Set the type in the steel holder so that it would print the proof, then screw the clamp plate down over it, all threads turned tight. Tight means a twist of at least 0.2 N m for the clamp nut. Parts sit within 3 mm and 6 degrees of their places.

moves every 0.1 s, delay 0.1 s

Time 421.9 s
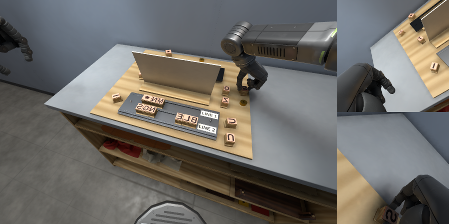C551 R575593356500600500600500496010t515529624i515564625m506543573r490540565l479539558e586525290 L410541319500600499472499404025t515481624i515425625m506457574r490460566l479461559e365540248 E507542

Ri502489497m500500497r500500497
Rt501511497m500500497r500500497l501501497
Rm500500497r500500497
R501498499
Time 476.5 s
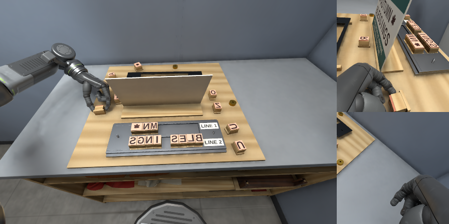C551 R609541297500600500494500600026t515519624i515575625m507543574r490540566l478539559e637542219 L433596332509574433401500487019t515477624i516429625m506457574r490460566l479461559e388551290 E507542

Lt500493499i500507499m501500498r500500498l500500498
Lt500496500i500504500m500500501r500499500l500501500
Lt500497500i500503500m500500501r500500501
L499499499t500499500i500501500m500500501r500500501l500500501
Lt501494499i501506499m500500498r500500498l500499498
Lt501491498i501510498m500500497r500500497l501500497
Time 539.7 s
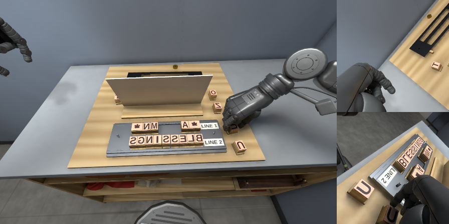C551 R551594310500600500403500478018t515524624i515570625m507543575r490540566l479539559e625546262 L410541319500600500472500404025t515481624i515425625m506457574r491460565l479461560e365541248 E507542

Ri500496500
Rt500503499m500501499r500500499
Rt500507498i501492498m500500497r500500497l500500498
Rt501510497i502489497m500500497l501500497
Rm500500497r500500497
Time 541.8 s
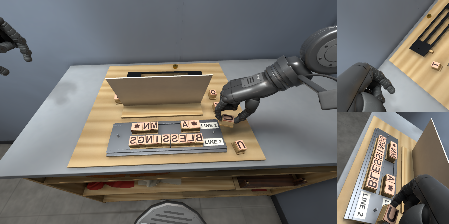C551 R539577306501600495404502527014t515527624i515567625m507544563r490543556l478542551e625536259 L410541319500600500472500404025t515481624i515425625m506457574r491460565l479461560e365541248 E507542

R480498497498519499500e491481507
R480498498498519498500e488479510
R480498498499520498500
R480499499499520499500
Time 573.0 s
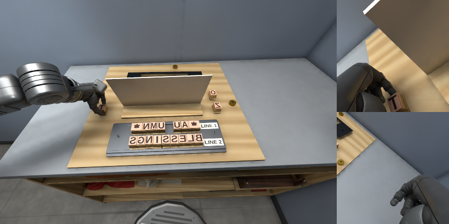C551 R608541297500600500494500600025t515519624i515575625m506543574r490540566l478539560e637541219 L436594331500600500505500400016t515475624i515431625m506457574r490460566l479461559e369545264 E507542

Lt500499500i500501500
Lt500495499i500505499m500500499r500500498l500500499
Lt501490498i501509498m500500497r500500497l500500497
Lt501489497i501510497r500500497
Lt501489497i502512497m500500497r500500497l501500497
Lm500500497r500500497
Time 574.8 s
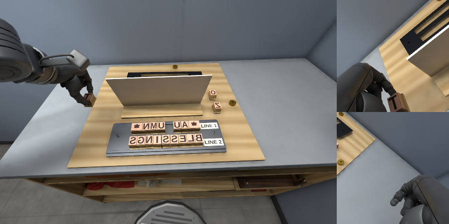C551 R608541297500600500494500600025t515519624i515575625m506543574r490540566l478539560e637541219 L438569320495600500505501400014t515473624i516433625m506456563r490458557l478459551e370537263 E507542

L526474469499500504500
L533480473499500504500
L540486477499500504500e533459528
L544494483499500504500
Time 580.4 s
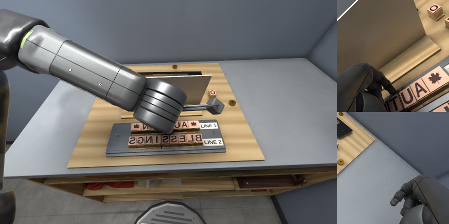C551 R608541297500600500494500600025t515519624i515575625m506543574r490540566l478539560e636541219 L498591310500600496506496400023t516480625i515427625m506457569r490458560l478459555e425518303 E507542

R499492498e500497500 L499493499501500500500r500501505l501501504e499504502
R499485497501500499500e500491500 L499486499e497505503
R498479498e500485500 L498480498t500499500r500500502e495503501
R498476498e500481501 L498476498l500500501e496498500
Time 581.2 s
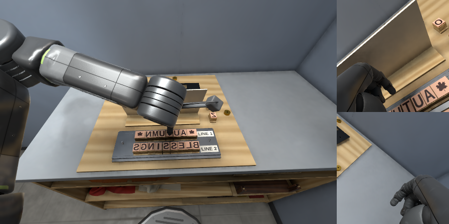C548 R609540303500600501494499600025t515519624i515575625m506543574r490540566l478539560e636543226 L499590316500600497506497400023t516479625i516427625m506456574r490460566l478461560e423530310 E507542

R499481500e500482498 L499482500e499490498
R499479500e499480499 L499479500e499489497
R499480500e500482499 L498481499e499490498
R499480500e499482500 L498481499e499490498
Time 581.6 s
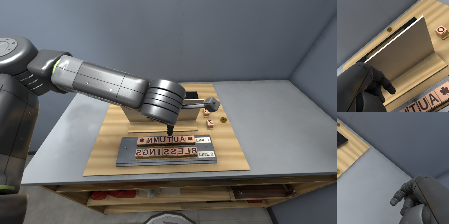C546 R609541307500600501494499600025t515519624i515575625m506543574r490540566l478539560e636544229 L499591320500600497506497400023t516479625i516427625m506456574r490460566l479461560e423535312 E507542

R498481500e500483500 L499481500e499490498
R498480500e500483500 L499481500e500490498
R499479500e500481499 L499479500e500489498
R499478500e499479500 L499478500e500489498
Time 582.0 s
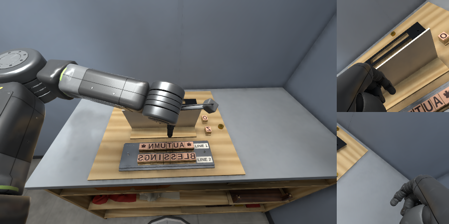C545 R610543311500600501494499600025t515519624i515575625m506543574r490540566l478539560e636545233 L499593324500600497505497400023t516479625i516427625m506456574r490460566l478461560e423540315 E507542

R499480500e500483501 L499480500e501491499
R499480500e499483502 L499481499e501492499
R499483500e500484501 L499483500e501493499
R499480500e500483502 L499482500e501494499
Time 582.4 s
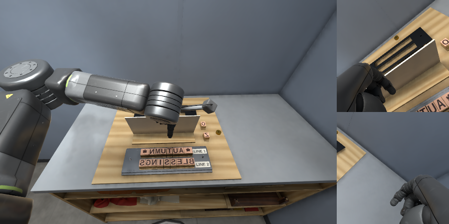C544 R610544313500600501494499600025t515519624i515575625m506543574r490540566l478539560e636547236 L500594326500600497505497400023t516479625i516427625m506456574r490460566l478461560e423545316 E507542

R498480500e500482501 L499480500e501495499
R498483500500500500500e500483499 L499484500e502498500
R498489500e500490501 L499490500e502506500
Re499499504 Le503510500
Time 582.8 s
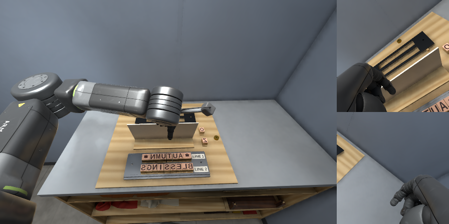C543 R610546315500600501494499600025t515519624i515575625m506543574r490540566l478539560e637549238 L500596328500600497505497400023t516479625i516427625m506456574r490460566l479461560e423553318 E507542

L499498499
hold
hold
hold
hold
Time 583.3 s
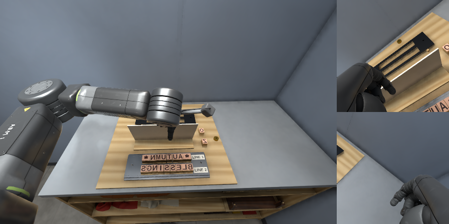C543 R610546315500600501494499600025t515519624i515575625m506543574r490540566l478539560e636550239 L500596328500600497505497400023t516479625i516427625m506456574r490460566l479461560e423555318 E507542

B500500506
B500499521
B500498538
B500497547
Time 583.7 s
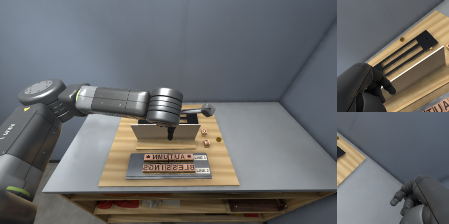C543 R610546315500600501494499600025t515519624i515575625m506543574r490540566l478539560e636550239 L500596328500600497505497400023t516479625i516427625m506456574r490460566l479461560e423555318 E507542

B501498545
B501499532
hold
R499498499500500500500
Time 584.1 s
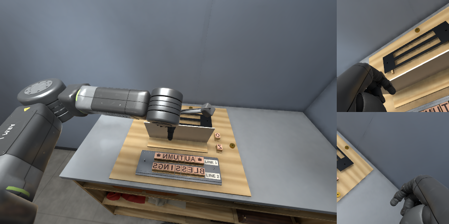C543 R610546315500600500494500600025t515519624i515575625m506543574r490540566l478539560e636550238 L500596328500600497505497400023t516479625i516427625m506456574r490460566l479461560e423555317 E507542

hold
hold
hold
R498499500
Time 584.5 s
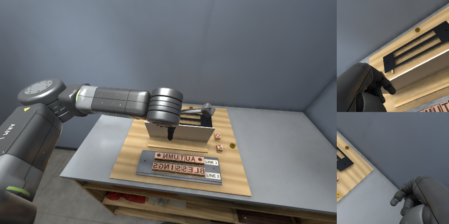C543 R610546315500600500494500600025t515519624i515575625m506543574r490540566l478539560e636550239 L500596328500600497505497400023t516479625i516427625m506456574r490460566l479461560e423555318 E507542

hold
hold
hold
hold
Le500490500
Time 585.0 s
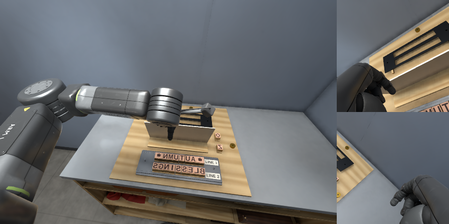C543 R610546315500600500494500600025t515519624i515575625m506543574r490540566l478539560e636550239 L500596328500600497505497400023t516479625i516427625m506456574r490460566l479461560e423555318 E507542

Le500477500
Le498467498
Re500501500 Le500462496
Le502460494
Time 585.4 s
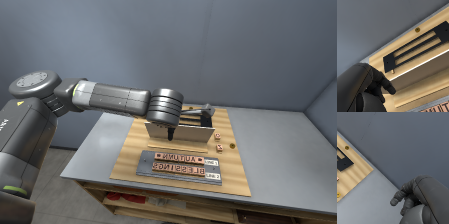C543 R610547315500600500494500600025t515519624i515575625m506543574r490540566l478539560e636550238 L500597328500600497505497400023t516479625i516427625m506456574r490460566l479461560e423544317 E507542

Le504462493
Le505463492
Le506468492
hold
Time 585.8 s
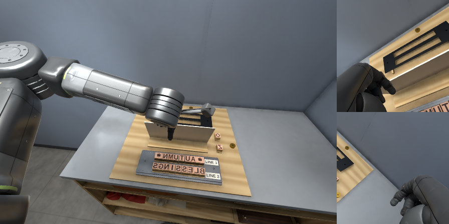C543 R610546315500600500494500600025t515519624i515575625m506543574r490540566l478539560e636550239 L500596328500600497505497400023t516479625i516427625m506456574r490460566l479461560e424531314 E507542

hold
hold
R493499508t500498500i499502500 L495499509500499500500t499502500i499499500
R487499517500501500500t500492500i499507500 L491499519500497500500t499507500i499493500
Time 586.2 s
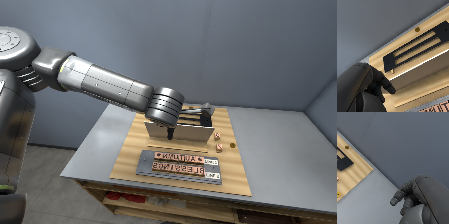C543 R610546315500600500494500600025t515519624i515575625m506543574r490540566l478539560e636550239 L500596328500600497505497400023t516479625i516427625m506456574r490460566l479461560e425527313 E507542

R479499530t500491500i500509500 L486500533500495501500t500513500i500488500e491502498
R473499539500502501500t500493500 L483500544501494501500t500513500i500487500e491502498
R470499546500502501500 L480499551501493501500e492504499
R469498548501503500500 L479499552501492501500e494505500
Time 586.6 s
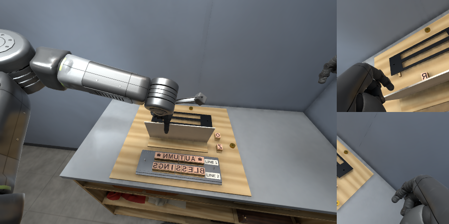C543 R603546326499600500495500600038t515511624i515583625m506543574r490540566l478539560e633549251 L495596340499600497511498401040t515491625i515415626m506456574r490460566l479461560e421528313 E507542

R468499548501502500500 L478500553501492502500
R468499546501502501500 L479502551502492502500
R468501545501502501500 L480508550502492501500
R468505546500503500500 L481516549502492501500
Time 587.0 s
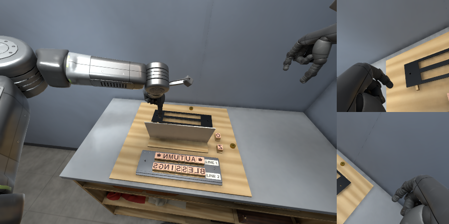C543 R590546345498600500498500600039t515510624i515584625m506543574r490540566l478539560e624547270 L487597362497600498523499403046t515495625i515412625m506456574r490460566l479461560e420531313 E507542

R469513544500503500500 L482526544502493501500e514518509
R471522542501502501500 L484536537502493501500
R475532537501502501500 L488544529502492501500
R479539531501502501500e483515516 L492550521502492501500
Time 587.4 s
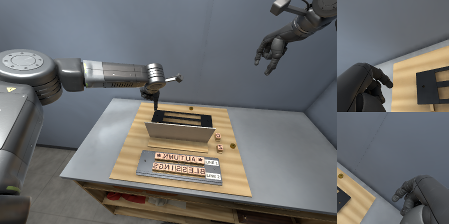C543 R578552364497600500502500600039t515510624i515584625m506543574r490540566l478539560e613547284 L479607381496600499533500406046t515495625i515412625m506456574r490460566l479461560e425539316 E507542

R482546526501503501500e488517512 L495552513502492502500
R485549521 L498549506502493501500
R488551517501502501500 L499539502502495501500e516524503
R489552514501502501500 L499527500502496500500e512517502
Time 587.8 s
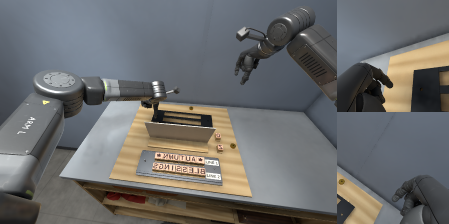C543 R569573377496600500505500600039t515510624i515584625m506543574r490540566l478539560e607556290 L477630387493600500544503410046t515495625i515412625m506456574r490460566l479461560e433554319 E507542

R491554511501503501500 L500514499e508508501
R493556509 Le504505501
R494555507500502500500 L500499499
R495555505500502500500
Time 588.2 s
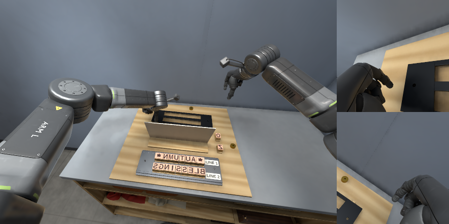C543 R566596382495600501509500600039t515510624i515584625m506543574r490540566l478539560e604567290 L477636388493600501547504412046t515495625i515412625m506456574r490460566l479461560e435556319 E507542

R496556504500503501500
R497556503
R498553501501502501500
R499550500501502501500
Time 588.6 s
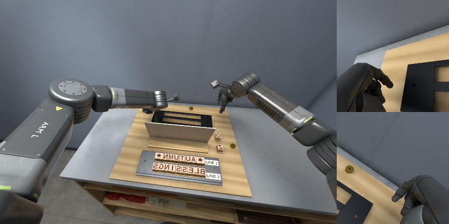C543 R565619384494600500512500599039t515510624i515584625m506543574r490540566l478539560e601578289 L477636388493600501547504412046t515495625i515412625m506456574r490460566l479461560e435556319 E507542

R499539499500502500500e493515499
R499528499e494509500
R499513499
hold
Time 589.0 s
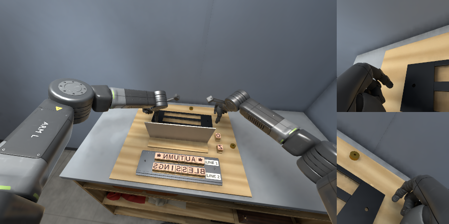C543 R564634384494600500514500599039t515510624i515584625m506543574r490540566l478539560e600582289 L477636388493600501547504412046t515495625i515412625m506456574r490460566l479461560e434556319 E507542

hold
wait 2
R500498500
R500497500
hold
